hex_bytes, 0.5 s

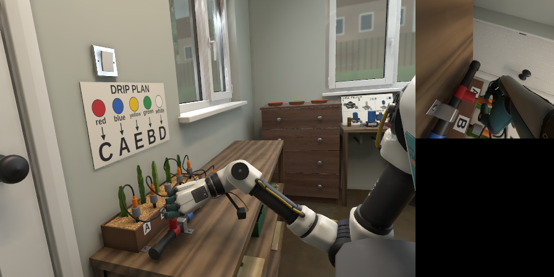R -139 322 659, -78 41 47, -52 -3 -85, 1, tips 17 35 106, 18 57 108, 7 45 62, -10 44 56, -22 42 50. Base. Camera 409, -1 18 98, 100 8 0

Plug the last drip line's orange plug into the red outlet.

8147F380F7F280081DFFF81A89B779828773770800800800800800800800800800800800800
